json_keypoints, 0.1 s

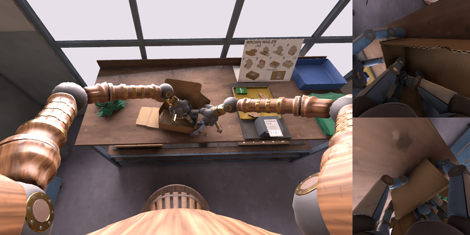R 600 -143 34, 14 56 -82, 20 79 58, 43, tips 0 -26 182, 92 4 181, 0 36 128, -88 4 181. L 608 -98 45, -11 -48 -87, -54 76 -35, 0, tips 0 -28 161, 34 -7 190, -1 -37 191, -35 -2 190. Base. Head -2 59. Camera 105 -3 909, 52 -2 -86, -3 -100 0
{"right": {"points": [582.5, -210.0, 131.9, 593.6, -167.7, 15.9, 605.9, -118.1, 52.0], "thumb": [0.0, -26.0, 181.9], "index": [92.3, 4.3, 181.1], "middle": [0.3, 36.2, 128.4], "ring": [-88.0, 4.2, 181.2]}, "left": {"points": [621.0, -40.3, 149.6, 602.9, -90.0, 41.4, 613.7, -105.2, 48.5], "thumb": [0.0, -27.6, 160.6], "index": [34.3, -7.2, 190.5], "middle": [-0.8, -36.8, 190.6], "ring": [-34.9, -2.0, 190.4]}, "base": [0.0, 0.0, 0.000], "head": [-0.031, 1.023]}

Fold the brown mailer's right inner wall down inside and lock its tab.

{"right": {"points": [581.0, -209.7, 133.4, 593.7, -160.0, 22.2, 602.9, -122.3, 50.5], "thumb": [0.0, -24.8, 181.7], "index": [92.5, 4.3, 181.0], "middle": [-0.1, 33.2, 131.6], "ring": [-93.9, 6.2, 181.2]}, "left": {"points": [618.2, -44.2, 146.0, 599.1, -94.4, 38.2, 609.9, -109.6, 45.3], "thumb": [0.0, -29.7, 158.6], "index": [58.1, -12.0, 191.4], "middle": [-0.8, -32.8, 189.9], "ring": [-38.8, 0.6, 191.4]}, "base": [-0.1, 0.0, -0.001]}
